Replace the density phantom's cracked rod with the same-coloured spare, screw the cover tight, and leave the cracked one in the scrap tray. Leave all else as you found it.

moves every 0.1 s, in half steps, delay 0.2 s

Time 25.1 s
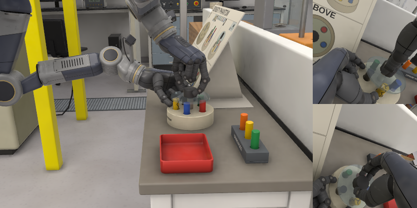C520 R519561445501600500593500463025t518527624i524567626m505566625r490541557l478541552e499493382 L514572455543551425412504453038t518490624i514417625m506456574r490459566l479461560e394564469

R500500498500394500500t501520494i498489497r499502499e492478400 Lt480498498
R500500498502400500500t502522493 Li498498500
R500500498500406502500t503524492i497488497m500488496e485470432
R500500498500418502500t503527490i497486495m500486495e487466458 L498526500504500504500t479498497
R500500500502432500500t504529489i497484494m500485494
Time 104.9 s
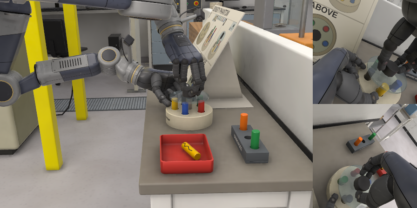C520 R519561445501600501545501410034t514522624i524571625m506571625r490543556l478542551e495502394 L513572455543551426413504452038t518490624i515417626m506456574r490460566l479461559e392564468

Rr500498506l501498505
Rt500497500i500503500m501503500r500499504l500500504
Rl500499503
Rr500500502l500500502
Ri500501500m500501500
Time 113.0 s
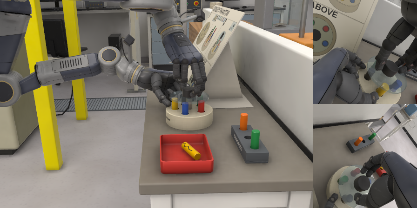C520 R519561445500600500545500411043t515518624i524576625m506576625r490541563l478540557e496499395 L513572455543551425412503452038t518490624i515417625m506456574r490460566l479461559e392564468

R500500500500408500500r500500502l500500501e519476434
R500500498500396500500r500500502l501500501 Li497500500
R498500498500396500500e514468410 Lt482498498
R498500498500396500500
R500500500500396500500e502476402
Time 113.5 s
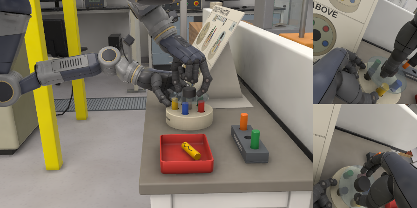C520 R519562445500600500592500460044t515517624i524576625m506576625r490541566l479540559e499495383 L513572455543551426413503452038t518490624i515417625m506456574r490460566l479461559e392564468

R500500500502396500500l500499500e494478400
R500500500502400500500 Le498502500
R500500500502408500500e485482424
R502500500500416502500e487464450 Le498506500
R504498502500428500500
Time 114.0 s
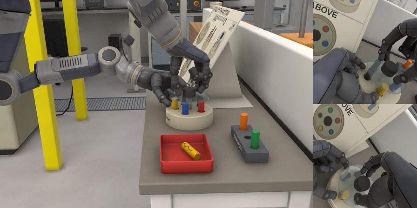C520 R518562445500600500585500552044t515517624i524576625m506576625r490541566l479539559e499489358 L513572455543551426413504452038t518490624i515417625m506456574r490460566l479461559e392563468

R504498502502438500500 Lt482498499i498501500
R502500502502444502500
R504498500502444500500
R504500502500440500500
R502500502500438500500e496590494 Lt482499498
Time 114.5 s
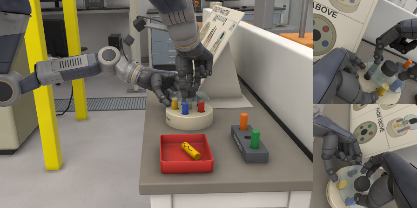C520 R518562445500600500543500590044t515517624i524576625m506576625r490540566l479539559e497485349 L513572455543551425412503452038t518489625i515417626m506456574r490460566l479461559e392564468

R500500502502436500500e492606504
R502502498500426500500e495598532
R502502498498410498500 Lt482499498
R500502502498400498500
R500500504500396500500t500502500i500499500m500498500
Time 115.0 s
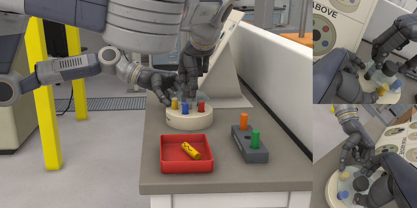C520 R519562445500600500476500597044t515517624i524576625m506576625r490540566l479539559e496507350 L513572455543551425412503452038t518489625i515417626m506456574r490460566l479461559e392564468

R500500502500394500500t501505500i500498500e514474620 Li498500499
R500500500498394498500t500501500i500499500m500499500 Lt482500498
R500498502498426498500t500507499i500497500m500496499
R500496502498468498500t499500500i500499500m500499500
R502498498t500506499i500497499m500497499r500500499 Li498500500
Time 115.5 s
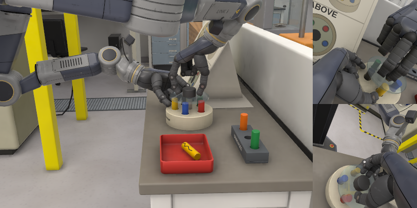C520 R519562445499600501407499537039t515520624i523575625m506574625r490540566l479539559e498506378 L513572455543551425412503452038t518490625i515417625m506456574r490460566l479461559e392564468

Rt500500501i500499500m500499500r499500500
R500500500500500500500t500503500i500491500m500491500
R500500500t501505499i500499500m500498500
Rt502522494i499492498m500492497r500500498l500501498 Lt482500497
Rt504536486i498485495m499487494r500500497l501500497
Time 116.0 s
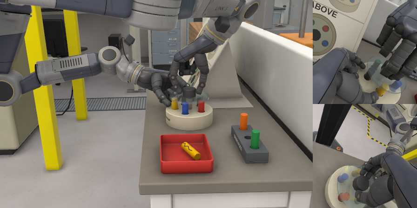C520 R519561445500600501405500530029t515523624i524568625m506568625r490540566l479539559e498505383 L513572455543551425412503452038t518490625i515417625m506456574r490460566l479461559e392564468

Rt505541481i498480493m499482492l501501497
R498500502500502500500r500500497l501501497
R498500502500532500500t506541481i497478493m500481492r500500497
R498500500500572500500l500500498e504518406 Lt482499499i498500501
R498502500500598500500t506540481i497479493r500501497l500500498 Lt482498499
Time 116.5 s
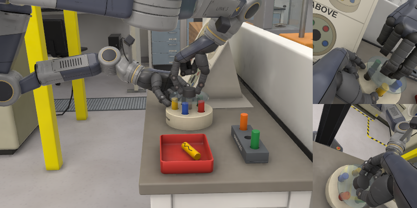C520 R519562445500600500406500533024t514528624i524568625m505566624r490540562l479540555e498505383 L513572455543551426413503452039t518490623i515417625m506456574r490460566l479461559e392564468

R498502500500604500500t505539482i497480493m500483493l500500498e488522382
R498502502502602500500t505537484i497482494m500484493r500501497l500501498
R498502502502598500500t505535485i497483494m500485494l500501498e480500410
R500500502502592502500t506534486i498483495r500501498
R500500504502584502500t506533486i498484495m500486494l500501499 Li498500499
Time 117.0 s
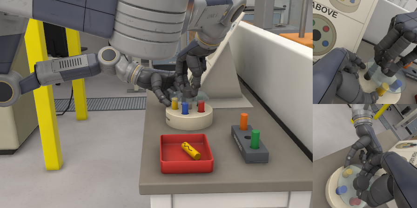C520 R519562445501600500467500594025t513527624i524567625m506566624r490541558l478541552e497510356 L513572455543551426413503452038t518489624i515417626m506456574r490460566l479461559e392564468

R498502504500576500500t506533487r500501499
R498502504500572500500t506532487i497485495r500501499
R498502504500572500500
R498502504500570500500
R498502504500576500500 Lt483499498
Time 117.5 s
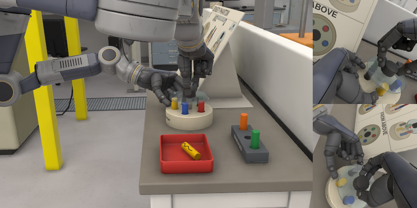C520 R519562445500600500540500592025t513527624i524567625m506567624r490543556l478542551e495503344 L513572455543551425412503452038t518489624i515416625m506456574r490460566l479461559e392564468

R500502504498586500500
R500502506498592500500
R502502506500600500500e516518588
R502502504500604500500
R502500504498606498500e506516608
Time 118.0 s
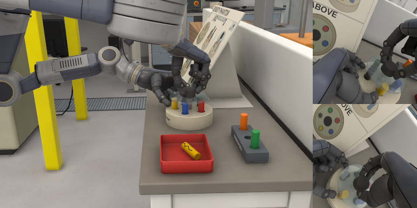C520 R519562445499600501593500537025t513527624i524567625m506567624r490543556l478542551e497505354 L513572455543551425412503452038t518489624i515416625m506456574r490460566l479461559e392564468

R502500504496598500500t508532487 Li498501500
R502500504498582500500
R502500502498570500500e489512570
R502502502498562500500 Li498501500
R502502500498556500500t512532487i498484495m499484494e495486548
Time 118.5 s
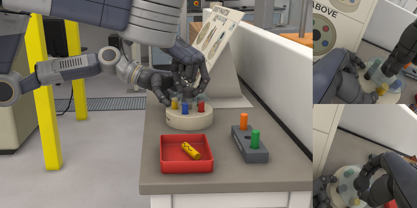C520 R519562445500600501588500453025t511528624i524567625m507568624r490543556l478542551e497510378 L513572455543551425412503452038t518489624i515416625m506456574r490460566l479461559e392564468

R502500500498552500500e499468542
R502500500500540500500t515533487i497484495m498483493e499474534
R502500500500522500500
Rt518532487i496485495
Lt482499499
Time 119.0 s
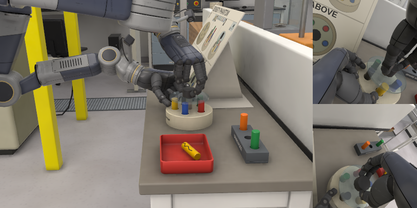C520 R519562446501600500561500420024t507528623i525566625m507568625r490543556l478542551e496507390 L513572455543551425412503452038t518490624i515417625m506456574r490460566l479461559e392564468

Rt519531487i497486495 Li497501500
hold
R500500498t520532487m499484494
hold
hold
Rt515527490i497488496m500487495 Lt482500498
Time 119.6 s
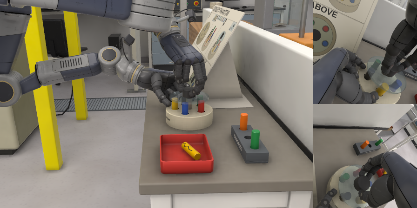C520 R519562445501600500560500420024t509528623i525566625m505568624r490543556l478542551e496507391 L513572455542551425412503452038t518489625i515417626m506456574r490460566l479461559e393564469

Rt507510498i499495499m500495499
Rt500499500i500501500m500501500
Rt500498500i500502500m500502500
Rt500498500i500503500m500503500 Lt483500498
Rt501497500i500504500m500504500 Lt483501498i498501499
R500500498t504492500i500507500m501506500r500499502l500499501
Rt505493500i499505500m501504500r500498506l501498505
Rt504496501r500499505l501499504
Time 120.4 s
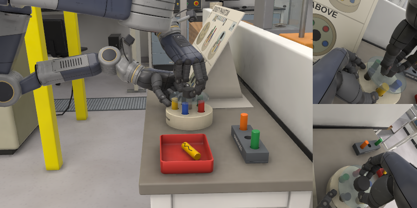C520 R519562445501600500559500419032t508524624i525570625m505571625r490543556l478542551e496507391 L513572455543551425412503452038t518490624i515417625m506456574r490460566l479461559e393564468

Rt503500501r500499503l501499506
R500498500t502497501i500504501m501504501r500500502 L496524496
R500480500t501489500i500512501m501513501r500500502l500499503e504478498 L496514496i497501500
R498458496500498500500t500481500i500520500m500520500r500500502e510454492 L496500498
R496454482502490496500t500476499i500524499m500524500r500500502l500500501e514450476 L492492502
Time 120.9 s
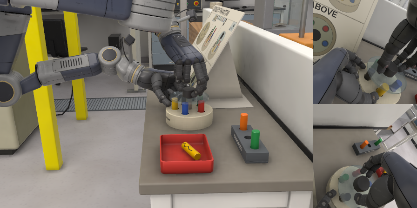C520 R519562445501600500559500419044t514517625i524576625m506576625r490541562l479540558e496507391 L513572455542551425412503452038t518490624i515417625m506456574r490460566l479461559e393564469

R491464466502480490500t501481498i500518498m500519499r500500502e515452454 L488486510i500501500
R487472454502474486500r500500502e515444438 L482486522i502499500
R485478446502470484500t500496499e511436430 L479488532t506503501i502496501
R485480442502470484500m500501500e503424434 L473484540t512511501i502488500
R487480442502470484500e497432432 L471480543t511519501i501483500
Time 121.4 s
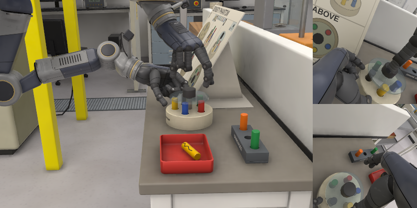C520 R518552439507600502569497428096t515489623i524605624m507606625r490541565l478539559e499493381 L511570458542553426412502452038t502490623i513417625m506456574r490460566l479461559e392564468

R487480442502468484500e493454424 L467478543t506518499i500482498
R487480444502468484500e489466422 L465474545i500490498
R487484448502470486500e485470426 L467476539
R487484452502474488500 L473482530
R489486462502480490500 L484490518
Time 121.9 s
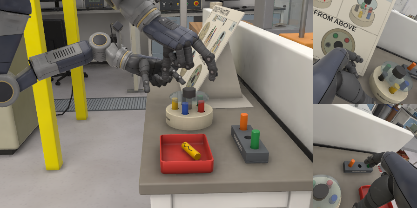C520 R516546424521597508586485451096t515488623i524605624m507607625r490541566l478539559e499478362 L503564469542553426412503452070t515511623i515395624m506456574r490460566l479461559e390563465

R492490472502484492500e485500450
R496496484
R498498494500498498500
hold
R498500502
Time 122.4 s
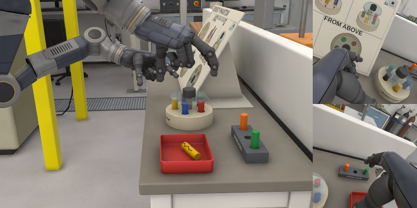C520 R514543415527595514592479466096t515488623i524605624m507607625r490541566l478539559e495475347 L500562474542553426412503452072t515512623i515395624m506456574r490460566l479461559e391563464

hold
hold
hold
R496498500
hold
hold
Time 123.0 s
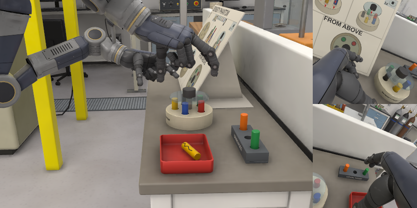C520 R514544415528595514592478466096t515488623i524605624m507607625r490541566l478539559e495475347 L500562474542553426412503452072t515512623i515395624m506456574r490460566l479461559e391563464

hold
hold
hold
hold
hold
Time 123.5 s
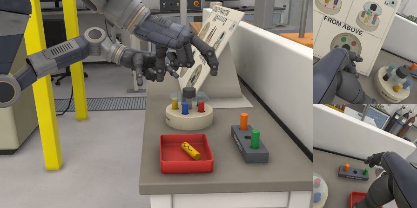C520 R514543415528595514592478466096t515488623i524605624m507607625r490541566l478539559e495475347 L500562474542553426412503452072t515512623i515395624m506456574r490460566l479461559e391563464

hold
hold
hold
hold
hold
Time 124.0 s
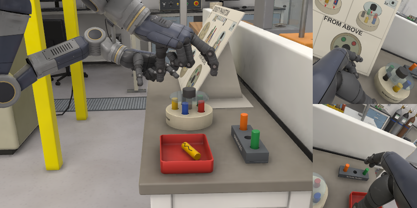C520 R514543415528595514592478466096t515488623i524605624m507607625r490541566l478539559e495475347 L500562474542553426412503452072t515512623i515395624m506456574r490460566l479461559e391563464

done
